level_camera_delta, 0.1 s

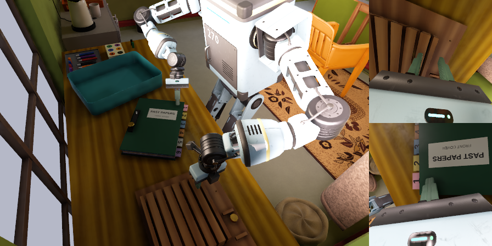R -16 757 850, 4 82 -58, -100 1 -5, 0. L 85 720 393, -4 100 5, 88 1 47, 40. Base. Camera 813, 2 73 68, 100 -2 0

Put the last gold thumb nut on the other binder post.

R499502500500500500500 L536502464500493500500
